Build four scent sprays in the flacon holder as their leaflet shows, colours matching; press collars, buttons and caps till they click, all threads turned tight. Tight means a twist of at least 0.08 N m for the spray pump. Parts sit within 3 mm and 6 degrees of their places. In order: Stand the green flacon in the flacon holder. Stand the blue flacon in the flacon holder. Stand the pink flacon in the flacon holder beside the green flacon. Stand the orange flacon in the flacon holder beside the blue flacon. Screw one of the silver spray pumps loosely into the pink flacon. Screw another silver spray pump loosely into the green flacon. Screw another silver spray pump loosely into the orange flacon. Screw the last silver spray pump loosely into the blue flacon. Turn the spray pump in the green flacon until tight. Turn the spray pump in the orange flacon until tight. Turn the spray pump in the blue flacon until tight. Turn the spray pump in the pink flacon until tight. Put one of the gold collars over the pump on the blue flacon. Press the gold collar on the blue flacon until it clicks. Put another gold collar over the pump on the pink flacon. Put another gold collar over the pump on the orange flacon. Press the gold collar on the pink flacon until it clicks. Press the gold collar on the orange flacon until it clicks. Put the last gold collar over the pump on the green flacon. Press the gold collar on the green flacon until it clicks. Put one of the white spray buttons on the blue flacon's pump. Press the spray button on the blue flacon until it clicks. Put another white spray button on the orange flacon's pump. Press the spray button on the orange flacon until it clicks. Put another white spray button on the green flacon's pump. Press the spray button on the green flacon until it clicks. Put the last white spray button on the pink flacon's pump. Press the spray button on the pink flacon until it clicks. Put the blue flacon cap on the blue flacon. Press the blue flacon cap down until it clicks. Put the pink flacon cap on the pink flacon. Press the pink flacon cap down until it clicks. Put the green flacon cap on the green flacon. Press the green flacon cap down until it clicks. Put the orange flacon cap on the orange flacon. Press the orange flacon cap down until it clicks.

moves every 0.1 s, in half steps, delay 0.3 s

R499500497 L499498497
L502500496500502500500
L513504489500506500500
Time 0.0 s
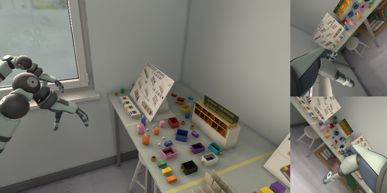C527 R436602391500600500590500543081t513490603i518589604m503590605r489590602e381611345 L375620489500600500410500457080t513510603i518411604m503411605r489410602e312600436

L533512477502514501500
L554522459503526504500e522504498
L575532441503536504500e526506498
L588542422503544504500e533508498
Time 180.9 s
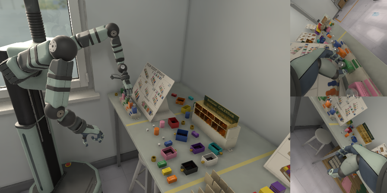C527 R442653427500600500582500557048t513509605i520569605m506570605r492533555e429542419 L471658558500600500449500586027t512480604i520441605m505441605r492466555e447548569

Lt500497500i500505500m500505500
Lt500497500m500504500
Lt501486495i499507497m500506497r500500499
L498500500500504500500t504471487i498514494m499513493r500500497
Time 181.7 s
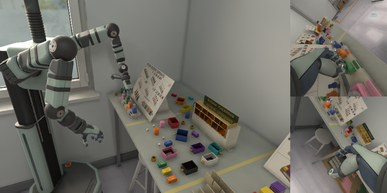C527 R442653427500600500582500557048t513509605i520569605m506570605r492533555e429542419 L472658557500600500455500589008t513471603i522451605m504449605r492466553e448549569

L500498496500572500500t502470482i494511495m502528484r500500498
L500500496500574500500t501473484i494510495m502524487r500500498
L497498494500572500500t498478488i494508496m502521489r500500498
L497500494500570500500t495485493i495506497m502518491r500499498
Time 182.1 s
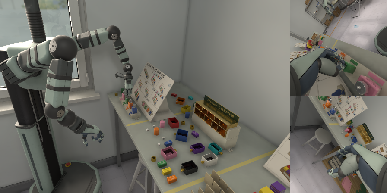C527 R442652427500600500582500557048t513509605i520569605m506570605r492533555e429542419 L472658557500600500497500600001t517465602i523457603m503446606r492466551e450553567

L500500496500560500500t493494498i499503499m503515493r500499498
L500500496500548500500t492496498i500503499
L502500496500528498500t497491497m503511496r500499499
Lt496493497m500509497
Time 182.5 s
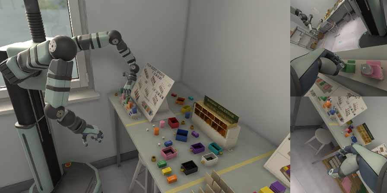C527 R442652427500600500582500557048t513509605i520569605m506570605r492533555e429542419 L471658557499600500545501589000t518464602i518457603m502449605r492465548e452560563

Lt496494498i500501500m499507498r500499499
Lt494498499i499500500m499505498
Lt496499500i500501500m499504498
Lt499500500m500501499
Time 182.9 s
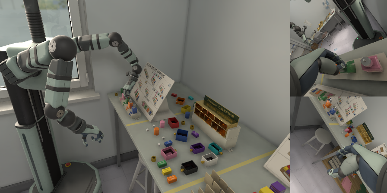C527 R442653427500600500582500557048t513509605i520569605m506570605r492533555e429542419 L471658557499600500556500583000t519465602i519455604m505451605r492464547e452561562

L504500500t500500499i500501499m501500500r500500501
Lt500501500i500500499m501499500
L502498500500494500500
L502498500500476500500t498502501i500499500m500499500
L502500500500452498500t498504501i500498500m500497500
L502500500500430498500t495511501i500492500m500493499r500501502
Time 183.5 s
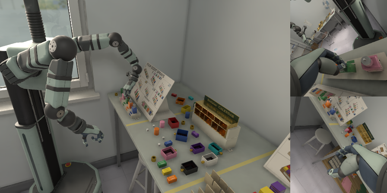C527 R442653427500600500582500557048t513509605i520569605m506570605r492533555e429542419 L472658557499600500556501583001t521465602i520455604m506449606r492464547e452561562

L502500502500414500500t492517502i500489501m499491499r500502505
L500498502500406500500t490517501i500490501r500502505
L498498502500406500500t493512501i500494501m499498500r500501505
L498498500500420500500t498501501e490472505
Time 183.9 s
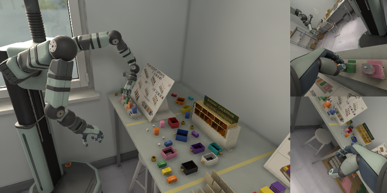C527 R442653427500600500582500557048t513509605i520569605m506570605r492533555e429542419 L472658557500600500521500598012t519472603i520450604m506444605r492465549e451556566

L496498500500438500500t501497500r500500502
L498498500502466500500t502495500
hold
L500498498500500500500t500499500
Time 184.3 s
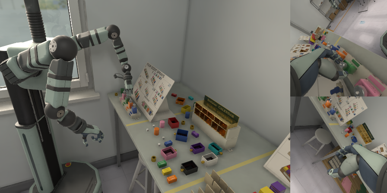C527 R442652427500600500582500557048t513509605i520569605m506570605r492533555e429542419 L473658557500600499460501592030t511484604i520442605m505440605r492466554e448549568

L498500500
hold
hold
hold
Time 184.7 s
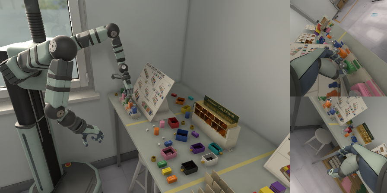C527 R443653427500600500582500557048t513509605i520569605m506570605r492533555e429542419 L473658557500600500451500587027t513481604i520442605m505440605r492466555e448549568

L496498500500502500500t500497500i500503500m500503500
L494498501500504500500t500494500i500506500m500506500
Lt500491500i500504500m500509500
Lt500496500i500504500m500504500
Lt500496500i500504500m500504500
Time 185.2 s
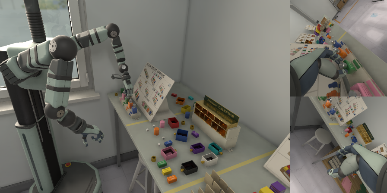C527 R442653427500600500582500557048t513509605i520569605m506570605r492533555e429542419 L472659557500600500451500587026t512480604i520442605m505441605r492466555e448549568

Lt500501500i500503500m500501500
Lt502484495i499506498m500507497r500500499
L498500498500502500500t504469485i498513494m499514493r500500498
L498500498500518500500t506460476i497519491m499518490r500500497
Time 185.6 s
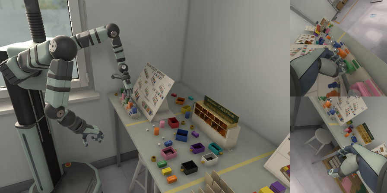C527 R442653427500600500582500557048t513509605i520569605m506570605r492533555e429542419 L472658557500600500453500588014t512475605i520447606m505448605r492466555e448549568

L498498498500536498500t506463477i496520491m499518490
L498498500500554500500t505464478i494521491m500520489r500500498
L496500500500566500500t502466479i491519491m499521487r500500498
L494500501500570500500t502468481m498520489r500500498
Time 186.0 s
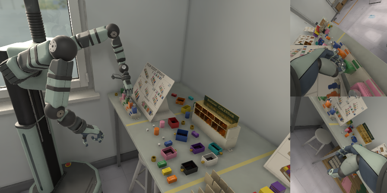C527 R442653427500600500582500557048t513509605i520569605m506570605r492533555e429542419 L472659557500600500460500592007t514469603i524449605m504449605r492466553e448550568

L494498499500572500500t501472485i495520492m500515492r500500498
L496498498500572500500t499471484i502524490r500500498
L498498498500568500500t497467480i502526488m500514492r500499498
L496498498502560500500t493471484i500524490m500508495
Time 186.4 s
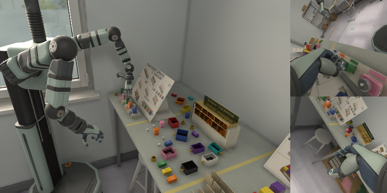C527 R443653427500600500582500557048t513509605i520569605m506570605r492533555e429542419 L472659557500600499506501600007t518469603i513445605m505453604r492466550e451556565

L498498498502546500500t491478490i497517494m501504498r500499499
L498498498500526500500t488486494i499515495m502502499r500499499
Lt486485493i502521492m501501499
Lt486482492r500499499
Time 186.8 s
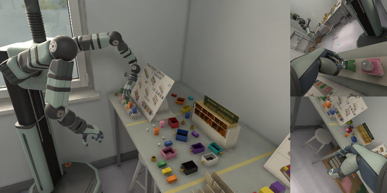C527 R443653427500600500582500557048t513509605i520569605m506570605r492533555e429542419 L472658557500600500551500586004t521467602i516444606m503456603r492465548e452561561

Lt491480490
L496498500t502483493i496515494m500503499
Lt503498500i499500500m500504499
L499496506t503507503i502491503m500504499
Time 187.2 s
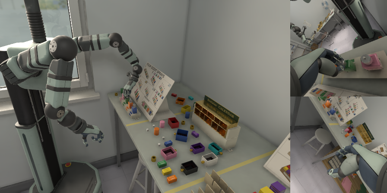C527 R442653427500600500582500557048t513509605i520569605m506570605r492533555e429542419 L472658556500600499557501582000t506463601i521451604m505455603r492464547e453562561

Lt503508503i502490503
Lm499502498
Lt503507501i500496500m499499499r500501501
Lt504508502i500496500m500497500
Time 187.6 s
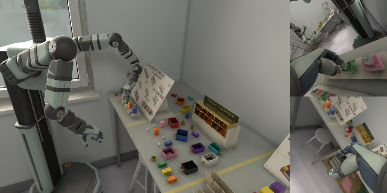C527 R442653426500600500582500557048t513509605i520569605m506570605r492533555e429542419 L472658556500600499557501582000t506463601i521449605m505454604r492464547e453561561

Lt505513502i500494500m500491501r500501503
Lt508516502i499494500m501489502r500501504
Li499497500m500490502r500501505
L498498500500500500500t502505500i499500499r500501505
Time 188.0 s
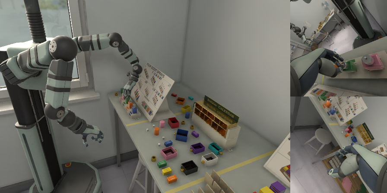C527 R443653427500600500582500557048t513509605i520569605m506570605r492533555e429542419 L472658556500600499557500582008t506469602i522444606m504453603r492465547e453561561

Lt500500501i499501500m500497501
L498498498i499501500r500500502
L496486498r500500501
L496468498t500499500r500500501
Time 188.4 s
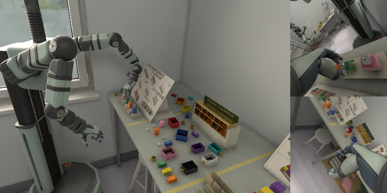C527 R442652427500600500582500557048t513509605i520569605m506570605r492533555e429542419 L472658557500600500557500582030t513483604i521439605m505441605r492466554e452561562

L498456500502498502500e490460505
L498458500506494503500e491462507
L502472500515480511500
L508490497526464518500
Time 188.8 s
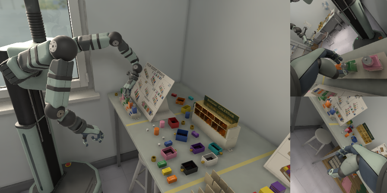C527 R443653427500600500582500557048t513509605i520569605m506570605r492533555e429542419 L472655557500600499557500582029t513482605i520440606m505440605r492466555e452559561

L512498497534454523500
L512498495538446525500
L511496493538444523500
L511494491538442523500
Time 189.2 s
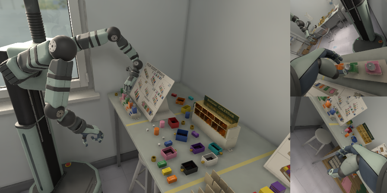C527 R442652427500600500582500557048t513509605i520569605m506570605r492533555e429542419 L473650557489599512541493591029t513482605i520440606m505440605r492466555e451552560

L513494489538440521500
L515494487538438517500
L515492485537438515500
L515492485535438515500
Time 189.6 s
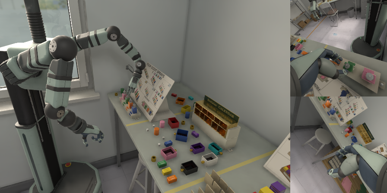C527 R442653427500600500582500557048t513509605i520569605m506570605r492533555e429542419 L475649556467590528510474596029t513482605i520440606m505440605r492466555e451551558

L515492483535436513500
L515494483533436511500
L512494481533436511500
L512494481533436511500
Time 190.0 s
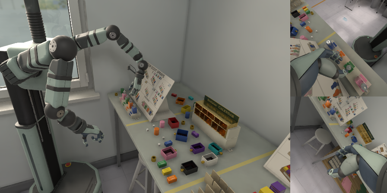C527 R442653427500600500582500557048t513509605i520569605m506570605r492533555e429542419 L478647553440575529469446578029t513482605i520440606m505440605r492466555e450549554

L510496481533436509500
L510498481533436509500
L508498481533434507500
L506498481531434507500
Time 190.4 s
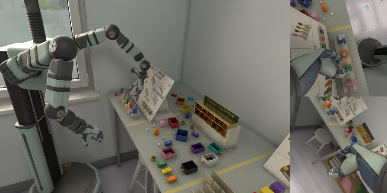C527 R442653427500600500582500557048t513509605i520569605m506570605r492533555e429542419 L481646548424564513446427542029t513482605i520440606m505440605r492466555e450548552

L505498484531434507500
L505502486533436505500
L505502488533436505500
L503502488533434505500
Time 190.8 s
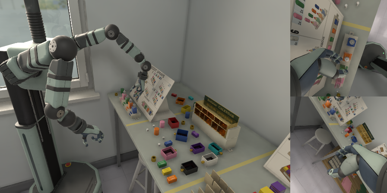C527 R442653427500600500582500557048t513509605i520569605m506570605r492533555e429542419 L483645544420559489442419496029t513482605i520440606m505440605r492466555e450548549

L501502490533434505500
L499504490534436503500
L497504492534436503500
L495502494534436503500
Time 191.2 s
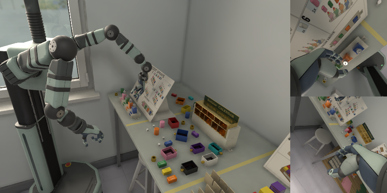C527 R442653427500600500582500557048t513509605i520569605m506570605r492533555e429542419 L485646540428561466458423451029t513482605i520440606m505440605r492466555e450548547

L494502499534436501500
L494502499536436501500
L492502499538436501500
L492500499538438499500
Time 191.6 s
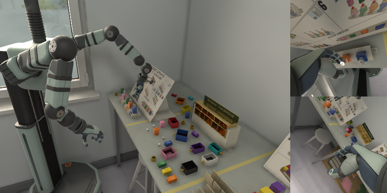C527 R442653427500600500582500557048t513509605i520569605m506570605r492533555e429542419 L485647538446569452490439422029t513482605i520440606m505440605r492466555e450549545

L490498501538438499500
L488496503538438499500
L484494505540440497500
L482494504542440494500
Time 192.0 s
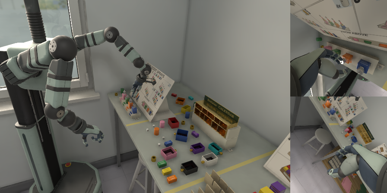C527 R442653427500600500582500557048t513509605i520569605m506570605r492533555e429542419 L485648537469583453530462413029t513482605i520440606m505440605r492466555e451551542

L480492504542440494500
L480490504542440494500
L480488504542444494500
L478490504540448495500
